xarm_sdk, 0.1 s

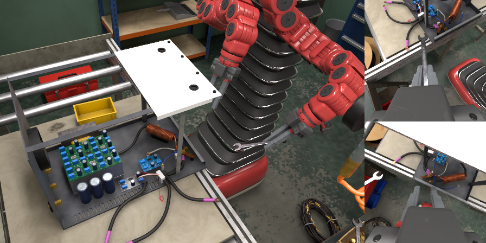R 390 291 260, 41 14 -90, 34 -94 1, 24. L 291 481 203, 53 -26 -81, -43 -90 0, 9. Camera 856 863 916, -37 -59 -72, -87 48 6
right.set_servo_cartesian([390.2, 290.8, 260.2, 179.3, -25.7, 20.1])
right.set_gripper_position(257)
left.set_servo_cartesian([290.5, 481.0, 203.4, 179.8, -36.1, -25.4])
left.set_gripper_position(99)

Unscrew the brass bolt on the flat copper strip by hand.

right.set_servo_cartesian([390.6, 291.1, 231.7, 179.2, -25.7, 20.1])
left.set_servo_cartesian([290.7, 481.2, 175.2, 179.8, -36.2, -25.3])
left.set_gripper_position(0)
